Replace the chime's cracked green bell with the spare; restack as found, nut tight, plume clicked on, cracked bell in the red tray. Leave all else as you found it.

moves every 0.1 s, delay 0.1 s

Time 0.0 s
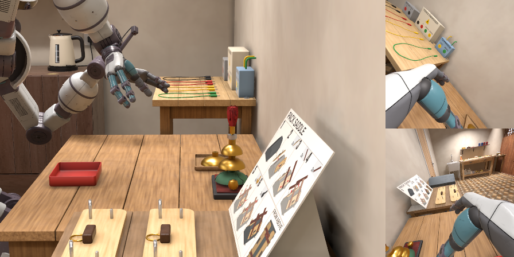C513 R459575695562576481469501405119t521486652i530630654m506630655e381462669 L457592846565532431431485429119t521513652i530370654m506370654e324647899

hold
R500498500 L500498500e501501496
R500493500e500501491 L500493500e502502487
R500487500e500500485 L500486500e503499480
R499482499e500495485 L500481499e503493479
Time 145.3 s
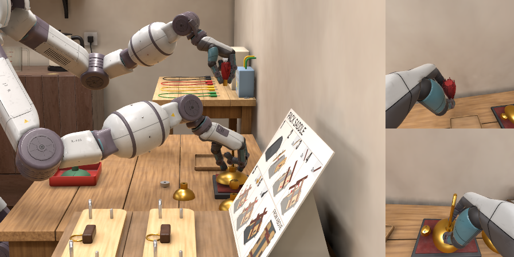C513 R530630690512591539595500470017t522532653i523585654m509554592e400602616 L526576776509591460402500478000t522455652i524426654m509444578e401575835

R490487469e490491472
R488487462e486488467
R488488455500501500500e483488466
R490493452500504500500e482491470
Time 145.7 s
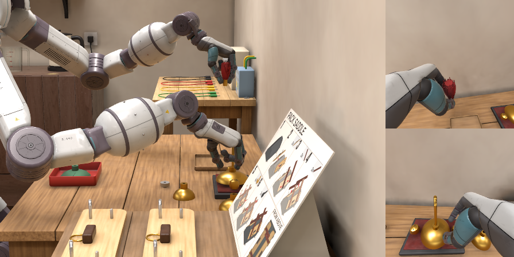C513 R527625678513591539595500470017t521532653i523585654m508554592e396599607 L526575776509591460402500478000t522455652i524426654m509444578e401575835

R494499450500508501500e482494476
R498504450500511501500e484496482
R501506450500512500500e485497486
R500514454500510500500e484498488
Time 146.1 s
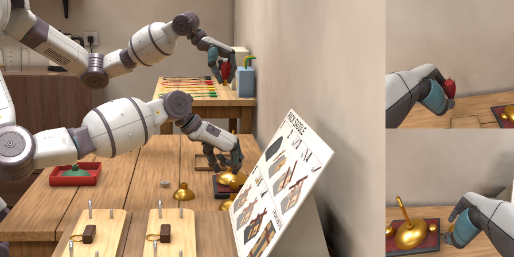C513 R524623657516591538592500460017t521532653i523585654m508554592e388596596 L526575776509591460402500478000t522455652i524426654m509444578e401575835

R499518460500506500500
R498518472500503500500
R498514482
R499507492
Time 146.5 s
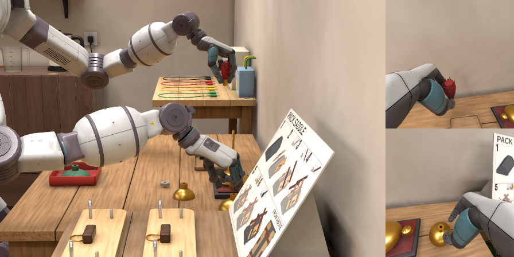C513 R524630640520591536587500451017t521532653i523585654m508554593e382595592 L526575776509591461402500478000t522455652i524426654m509444578e401575835

hold
hold
hold
hold
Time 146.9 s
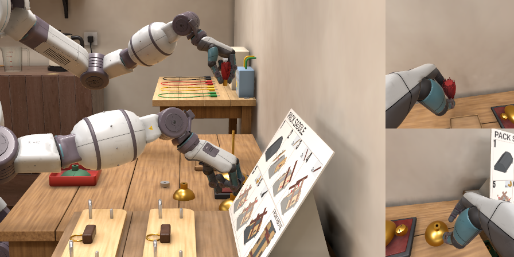C513 R524632638520591536587500451017t521532653i523585654m508554593e381595591 L526575776509591461402500478000t522455652i524426654m509444578e401575835

R504503507
R509506514
R512508520499500501500
R513509521t500501500
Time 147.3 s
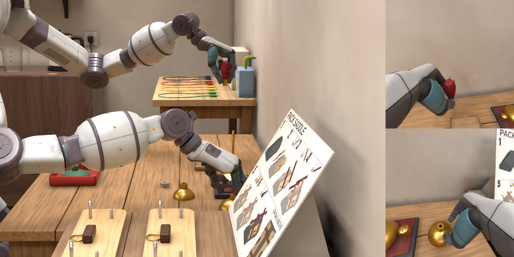C513 R527634643520591536587500451017t521532653i523585654m508554593e385597595 L526575776509591461402500478000t522455652i524426654m509444578e401575835

R509511514t500501500i500501500
R503512507t500504500i500497500m500500499
R500507501t500500501i500500501m500500501
Rt500499500i500501500
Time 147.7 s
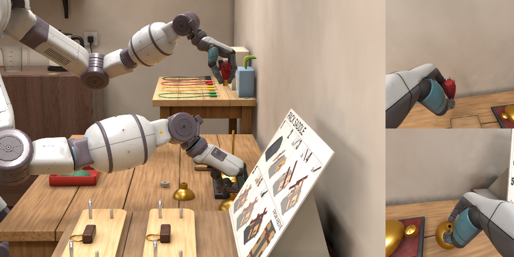C513 R529638647519592535587501451015t522534653i523584654m508554592e387599600 L526576776509591461402500478000t522455652i524426654m509444578e401575835

Rt500503499i500497499m500501500
Rt500502500i500497500m500501500
Rt500504500i500497500
Ri500497501
Rt500504500i501496500
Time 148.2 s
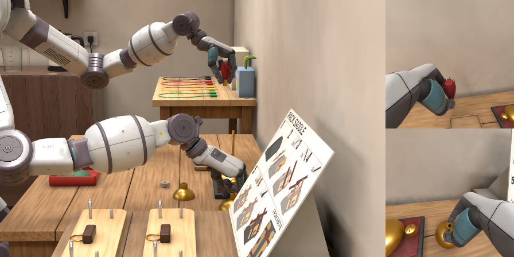C513 R529638647519592535587500451012t522536653i523582655m509555593e387599600 L526575776509591461402500478000t522455652i524426654m509444578e401575835

Rt500504500i501495500
Ri501494500
Rt499504500i500495500
Rt500502499i500498499
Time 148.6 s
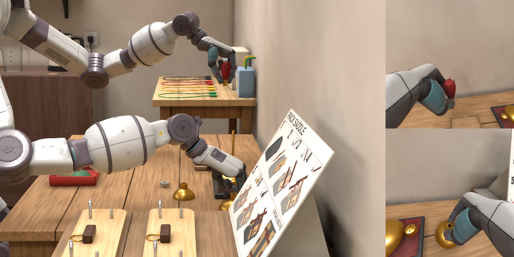C513 R529638647519592535587500451007t522539653i524578655m508555593e387599600 L526575776509591461402500478000t522455652i524426654m509444578e401575835

Rt500505498i500495498m500499497
Rt501509497i501492497m500499496
Rt501508498
Rt501508498m500500496
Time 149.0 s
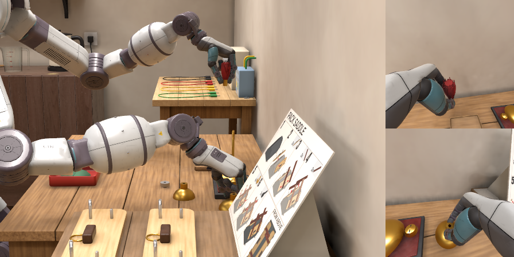C513 R529638647519592535587500451004t522540653i524577655m509554589e387599600 L526575776509591461402500478000t522455652i524426654m509444578e401575835

Ri501492498m500500496
Rm500500496
Rm500500496
R500498500
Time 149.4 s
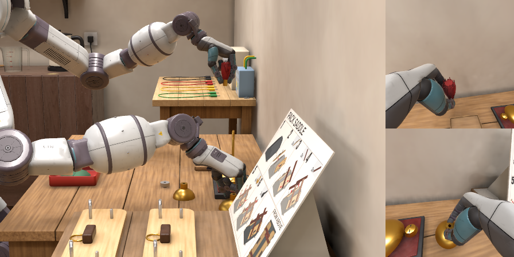C513 R529638647519592535587500451005t522540653i524576655m509554585e387599600 L526575776509591461402500478000t522455652i524426654m509444578e401575835

R500491500m500500496
R501482500
R501469501m500500496 Lt504480493
R500459502e509489490
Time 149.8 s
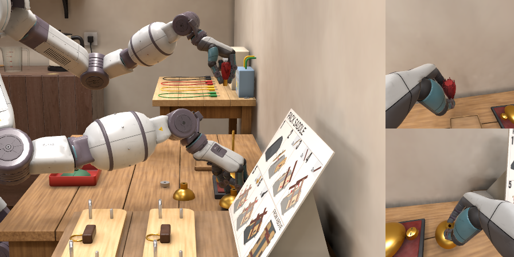C513 R529631647520591535587500451005t521540653i524576655m509554581e388598599 L526575776509591461402500478000t522455652i524426654m509444578e401575835

R500453507500498500500m500501498e513486490
R501451512500496500500e516486493
R502451519500494500500
R502452524500492501500
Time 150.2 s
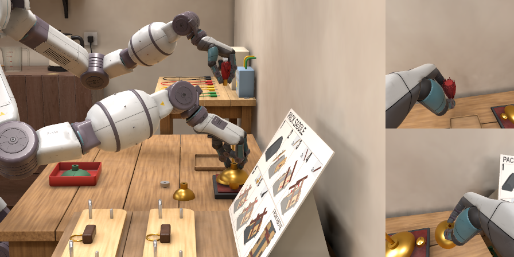C513 R530614651519591536589500454005t521540653i524576655m509555579e392594596 L526575776509591461402500478000t522455652i524426654m509444578e401575835

R502453527500491501500
R502454528500491500500
R502459533501492500500
R502465539501494500500
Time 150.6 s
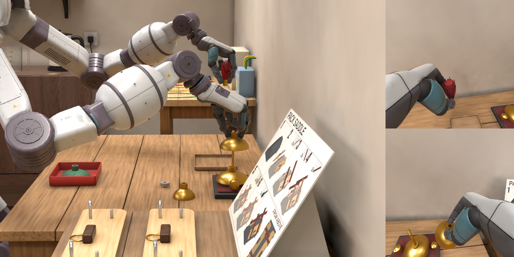C513 R530592664514592538594500467005t521540653i524576655m509555579e405588599 L526575776509591461402500478000t522455652i524426654m509444578e401575835

R503477546500496500500e526496522
R503489550500498500500e523500527
R502497546e518503527
R501500537
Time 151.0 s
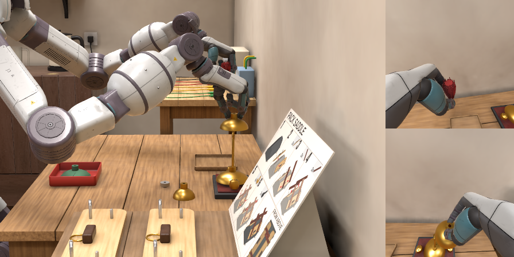C513 R531586684512591539595500470005t521540653i524576655m509555579e414587610 L526576776509591461402500478000t522455652i524426654m509444578e401575835

R500505523
R500509511
R500507503
hold
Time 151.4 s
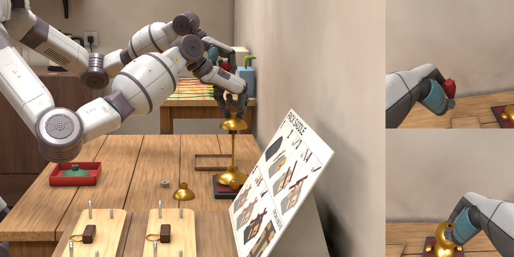C513 R531589691512591539595500470005t521540653i524576655m509555579e415589614 L526575776509591461402500478000t522455652i524426654m509444578e401575835

hold
hold
hold
hold
